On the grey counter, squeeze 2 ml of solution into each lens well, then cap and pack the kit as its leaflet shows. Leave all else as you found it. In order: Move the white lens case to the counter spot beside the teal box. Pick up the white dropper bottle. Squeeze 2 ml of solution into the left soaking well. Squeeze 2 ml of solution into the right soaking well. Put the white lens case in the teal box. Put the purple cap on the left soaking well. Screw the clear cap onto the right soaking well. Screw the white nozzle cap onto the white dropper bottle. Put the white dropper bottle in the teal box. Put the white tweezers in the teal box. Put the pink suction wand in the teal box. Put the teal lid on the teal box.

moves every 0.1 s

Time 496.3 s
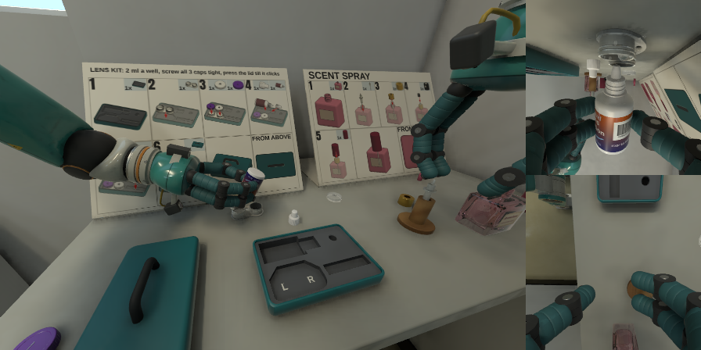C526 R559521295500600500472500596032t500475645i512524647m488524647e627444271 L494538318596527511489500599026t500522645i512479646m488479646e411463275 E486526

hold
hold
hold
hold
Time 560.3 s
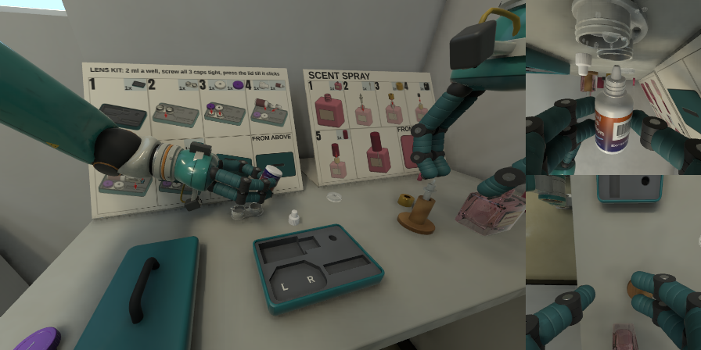C526 R559521295500600500472500596032t500475645i512524647m488524647e627444271 L502538321596527511489500599026t500522645i512479646m488479647e416465277 E486526

hold
hold
hold
hold
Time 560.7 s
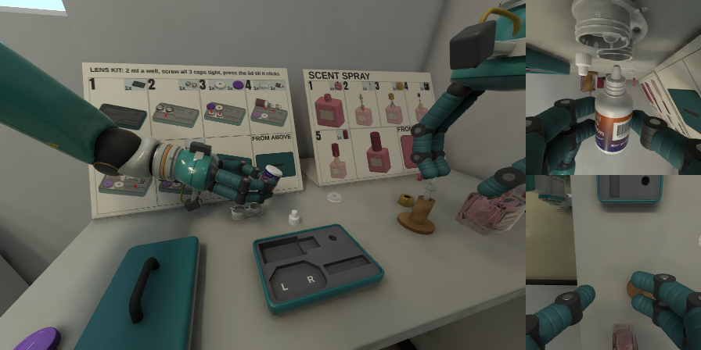C526 R559521295500600500472500596032t500475645i512524647m488524647e627444271 L502538321596527511489500599026t500522645i512479646m488479647e416465277 E486526

hold
hold
hold
hold
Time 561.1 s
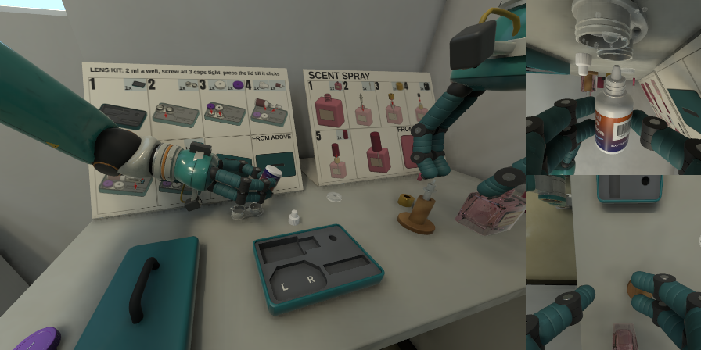C526 R559521295500600500472500596032t500475645i512524647m488524647e627444271 L502538321596527511489500599026t500522645i512479646m488479647e416465277 E486526

hold
hold
Lt500488496i500510497m500510497
hold
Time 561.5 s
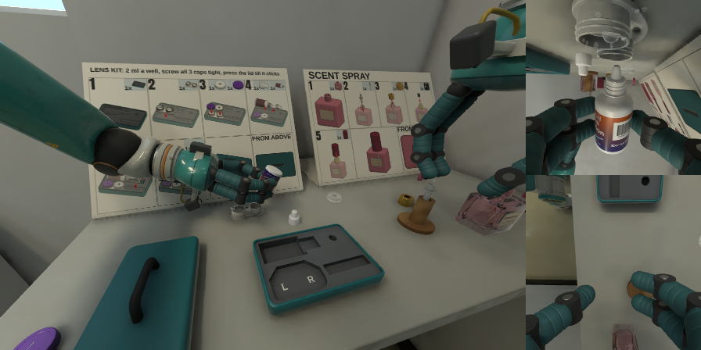C526 R559521295500600500472500596032t500475645i512524647m488524647e627444271 L502538321596527511489500599026t500522645i512479646m488479647e416465277 E486526

hold
hold
hold
hold
